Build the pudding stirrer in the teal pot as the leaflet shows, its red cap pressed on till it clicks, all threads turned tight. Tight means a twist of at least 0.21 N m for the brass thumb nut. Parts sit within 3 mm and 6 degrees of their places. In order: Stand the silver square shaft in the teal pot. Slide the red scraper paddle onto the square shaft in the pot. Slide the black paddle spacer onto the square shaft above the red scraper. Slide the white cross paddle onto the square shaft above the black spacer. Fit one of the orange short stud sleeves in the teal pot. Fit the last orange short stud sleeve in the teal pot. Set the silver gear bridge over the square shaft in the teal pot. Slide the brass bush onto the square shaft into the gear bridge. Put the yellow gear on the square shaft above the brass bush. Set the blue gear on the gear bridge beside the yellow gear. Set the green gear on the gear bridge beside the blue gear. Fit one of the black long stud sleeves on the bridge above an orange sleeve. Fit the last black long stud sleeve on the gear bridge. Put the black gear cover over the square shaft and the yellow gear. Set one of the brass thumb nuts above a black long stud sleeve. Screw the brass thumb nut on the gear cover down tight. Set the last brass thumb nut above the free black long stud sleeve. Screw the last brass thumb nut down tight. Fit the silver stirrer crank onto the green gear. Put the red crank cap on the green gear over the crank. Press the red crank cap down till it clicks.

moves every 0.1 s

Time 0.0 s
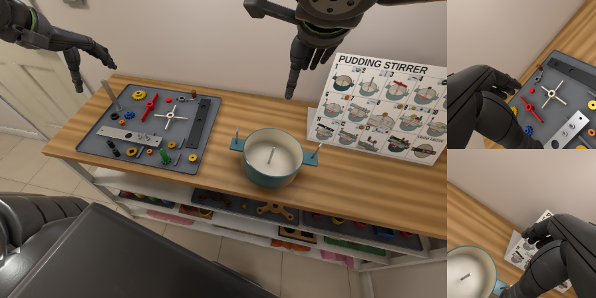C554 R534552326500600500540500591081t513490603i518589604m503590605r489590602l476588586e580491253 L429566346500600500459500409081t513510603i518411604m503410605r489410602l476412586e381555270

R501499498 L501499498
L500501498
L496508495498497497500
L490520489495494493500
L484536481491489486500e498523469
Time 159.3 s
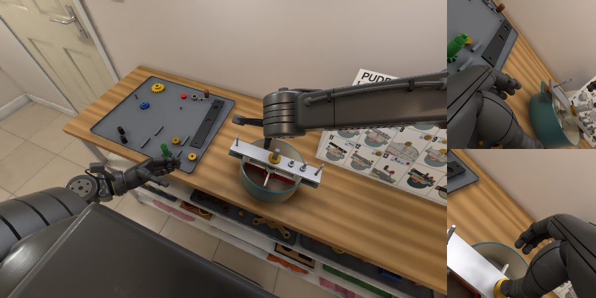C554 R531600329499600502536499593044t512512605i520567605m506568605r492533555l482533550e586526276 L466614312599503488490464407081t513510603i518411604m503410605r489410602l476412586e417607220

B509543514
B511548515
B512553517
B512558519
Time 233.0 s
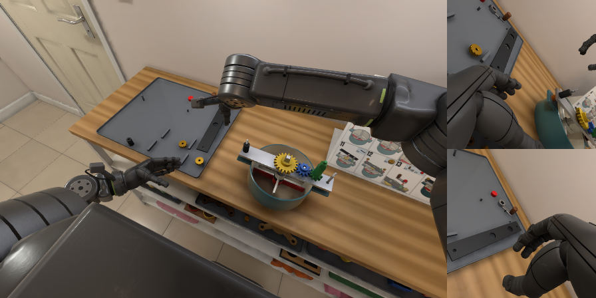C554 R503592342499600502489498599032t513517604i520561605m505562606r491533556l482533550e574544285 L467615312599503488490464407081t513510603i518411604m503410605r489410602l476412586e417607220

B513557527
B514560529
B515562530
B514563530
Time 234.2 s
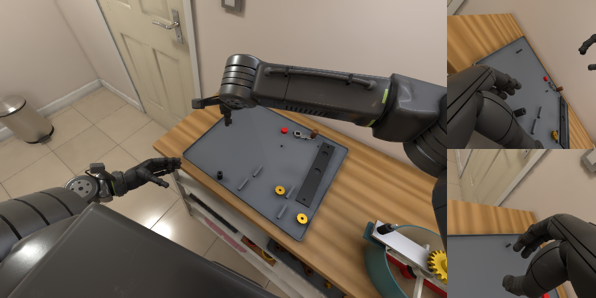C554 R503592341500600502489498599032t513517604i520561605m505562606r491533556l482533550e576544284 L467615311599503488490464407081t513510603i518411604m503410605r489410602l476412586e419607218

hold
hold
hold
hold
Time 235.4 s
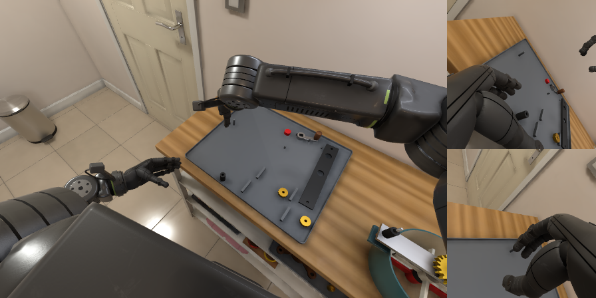C554 R503592339499600502482498598032t513517604i520561605m505562606r491533556l482533550e577544284 L467615312599503488490464407081t513510603i518411604m503410605r489410602l476412586e418607219

R498510474499479500500
R498526473499481500500
R498542475499483500500
R498553477499485500500e509527496
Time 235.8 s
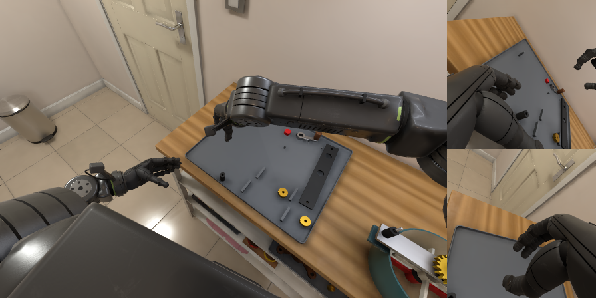C554 R502600331499600501460499592032t513517604i520561605m505562606r491533556l482533550e582549282 L467615312599503488490464407081t513510603i518411604m503410605r489410602l476412586e418607220

R498557479499486500500
R499557478499487500500
R498555478500487500500
R499549482500490500500
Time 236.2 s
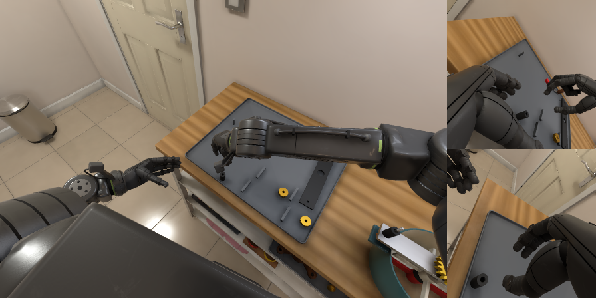C554 R501619324500600500446500584032t513517604i520561605m505562606r491533556l482533550e584559280 L467614312599503488490464407081t513510603i518411604m503410605r489410602l476412586e417607220

R499541488500493500500
R500526494
hold
R501503498
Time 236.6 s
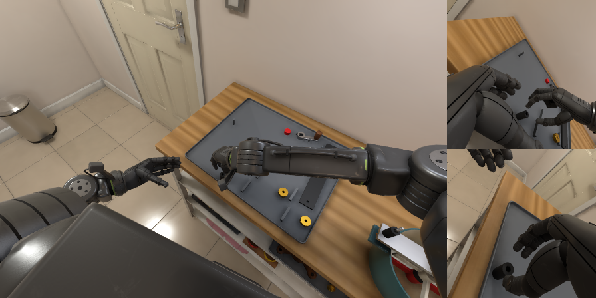C554 R500630321500600500441500580032t513517604i520561605m505562606r491533556l482533550e584567279 L467614312599503488490464407081t513510603i518411604m503410605r489410602l476412586e417607220

hold
hold
R501504500e498498501
R502509502499500499500e496501501
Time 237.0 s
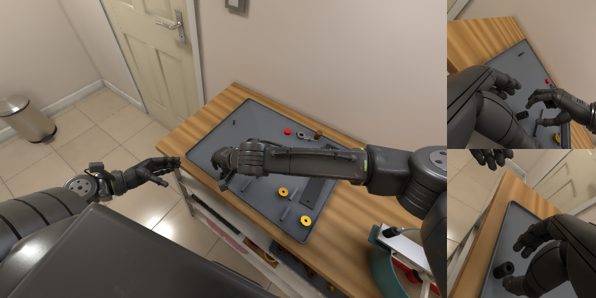C554 R501631321500600500441500581032t513517604i520561605m505562606r491533556l482533550e584567279 L467614312599503488490464407081t513510603i518411604m503410605r489410602l476412586e417607220

R502515502e496505500
R501517501e496510499
R501516499e498510498
R500512498e499508498
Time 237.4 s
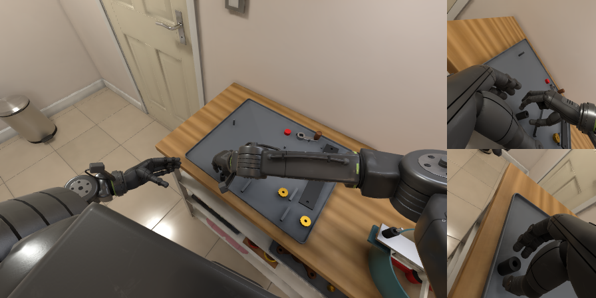C554 R501637322500600499441501580032t513517604i520561605m505562606r491533556l482533550e583569279 L467615312599503488490464407081t513510603i518411604m503410605r489410602l476412586e418607220

R500508498e499505499
R500505499
hold
hold
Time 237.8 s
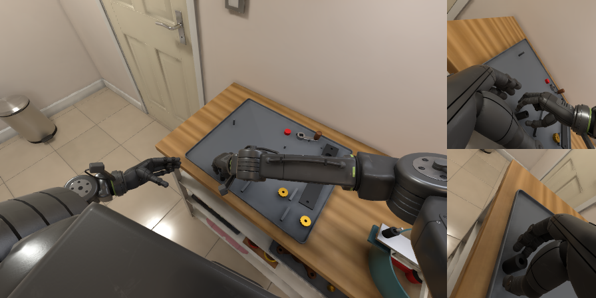C554 R501639322500600499441501580032t513517604i520561605m505562606r491533556l482533550e582571279 L467614312599503488490464407081t513510603i518411604m503410605r489410602l476412586e418607220

hold
Rt500504501i500494500m500494500
hold
Rt500504500i500494500m500494500
Rt500506500i500494500m500494500
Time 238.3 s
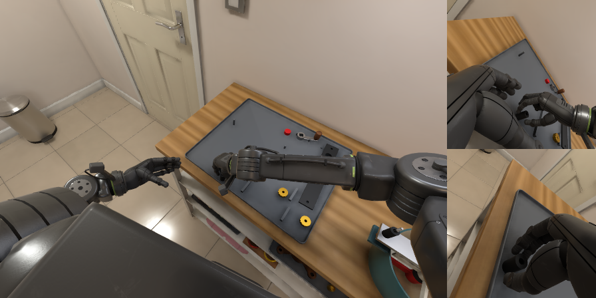C554 R501639322500600499441501580022t513521605i520555606m505556606r491533556l482533550e582571279 L467614312599503488490464407081t513510603i518411604m503410605r489410602l476412586e418607220

Ri500494500m500494500
Rt500505500i500494500m500494500
Rt500505500i500494500m500494500
Rt500501499i499499499m500494499
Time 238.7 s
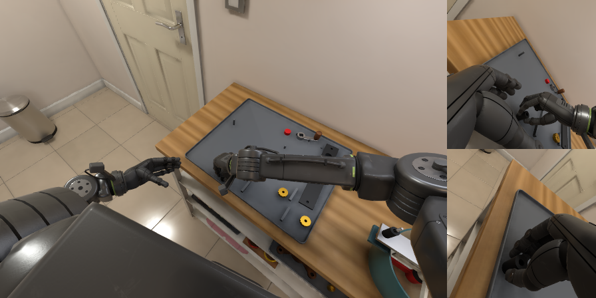C554 R501639322500600499441501580012t513525605i521549606m505549606r491533556l482533550e582571279 L467614312599503488490464407081t513510603i518411604m503410605r489410602l476412586e418607220

Rt500506498i499497498m500498498r500500499
Rt501511496i499496498m500497497r500500498l501500499
Rt500511497m500498498r500500497l501500498
Rt500509498
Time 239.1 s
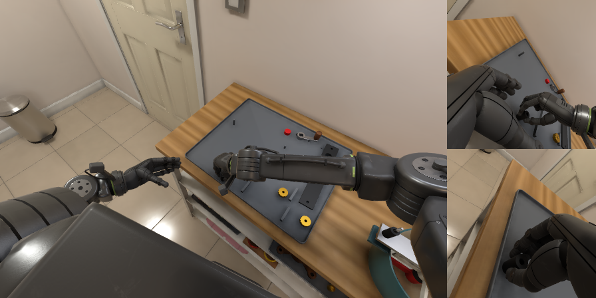C554 R501639322500600499441501581010t513526604i521549605m505549605r491533553l482533548e582571279 L467614312599503488490464407081t513510603i518411604m503410605r489410602l476412586e418607220

Rr500500497l501500498
Rm500496498l500500498
R501494499t501508498r500500498
R501484499i499495499r500500498l500500498
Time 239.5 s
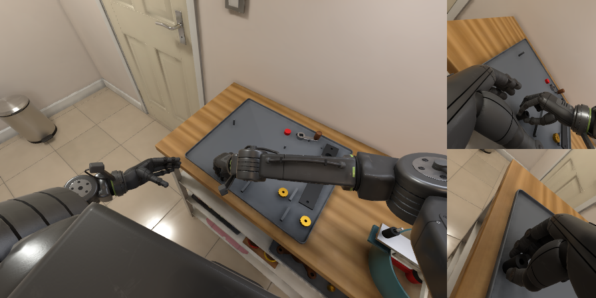C554 R501639322500600499441501580010t513526604i521549605m505549605r491533551l482533546e582571279 L467614312599503488490464407081t513510603i518411604m503410605r489410602l476412586e418607220

R504470498501501500500t501509498r500500498
R509457498500502500500r500501498l501501498
R519450497500505500500t501509497e520467497
R529449496500509500500t501510497i498494498m500495498r500501499l500501499e527465492
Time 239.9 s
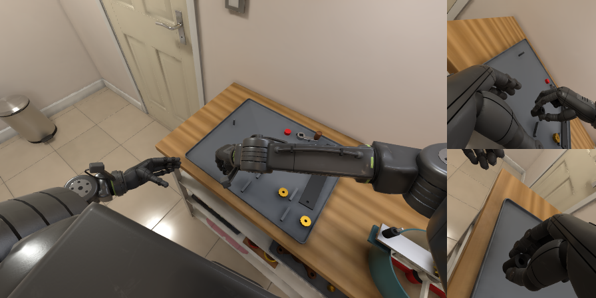C554 R504626322500600499443501582010t513527605i521549606m505549605r492534549l482534544e587563279 L467615312599503488490464407081t513510603i518411604m503410605r489410602l476412586e418607220

R537450495500512500500t501511497r500501499
R541452494500514500500r500501499l500501499
R543452494500515500500r500501499
R542452494500516500500
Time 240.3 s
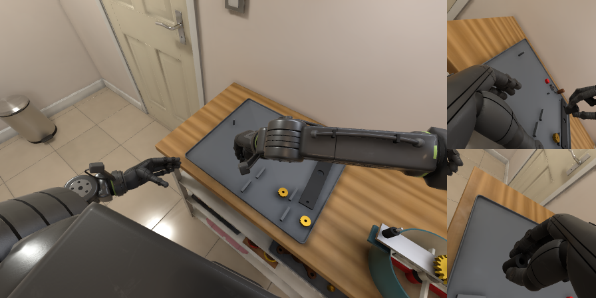C554 R517610321500600500456500590010t513527605i520549606m505549605r492535548l482535543e597553273 L467614312599503488490464407081t513510603i518411604m503410605r489410602l476412586e418607220

R543452494500517500500e527468477
R544454495500518500500
R546460494500519500500
R548470494499521500500
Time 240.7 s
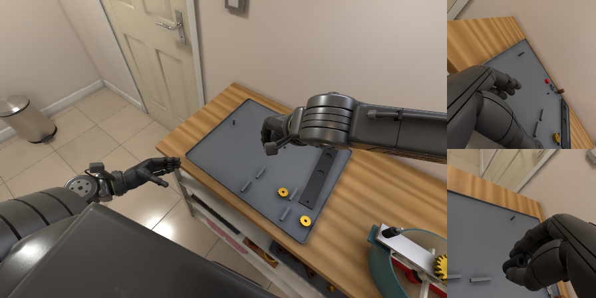C554 R532594319500600500476500597010t513527605i520549606m505549605r492535548l482535543e607543265 L467614312599503488490464407081t513510603i518411604m503410605r489410602l476412586e418607220

R549481494499522500500e521483473
R549491494500522499500e518482474
R547497495500522499500e516481475
R544499494500521499500e512480477
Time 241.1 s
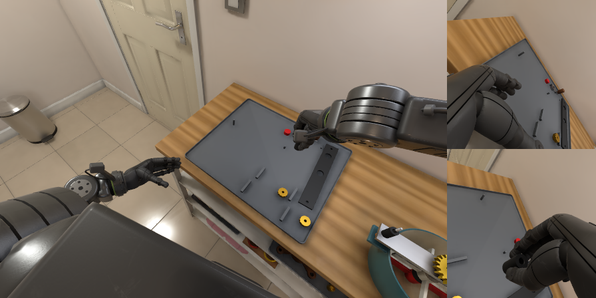C554 R548590318500600500501500600010t513527605i520549606m505549605r492535548l482535543e614537256 L467615312599503488490464407081t513510603i518411604m503410605r489410602l476412586e417607220

R534499496500516500500e508487483
R520499497500510500500e504492490
hold
hold
